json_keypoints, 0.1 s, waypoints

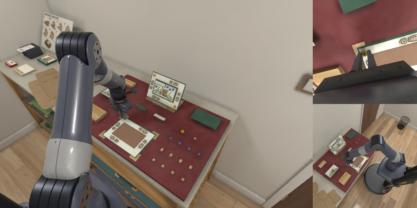R 485 250 48, 1 0 -100, -1 -100 0, 17. Base. Camera 61 -285 764, 58 43 -69, 59 -81 -1
{"arm": {"points": [484.3, 250.6, 167.8, 485.3, 268.6, 47.7, 484.9, 231.9, 47.8]}, "base": [0.0, 0.0, 0.000]}

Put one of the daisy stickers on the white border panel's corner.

{"arm": {"points": [484.2, 250.3, 156.6, 484.3, 267.0, 36.6, 484.2, 234.0, 36.5]}, "base": [0.0, 0.2, 0.000]}
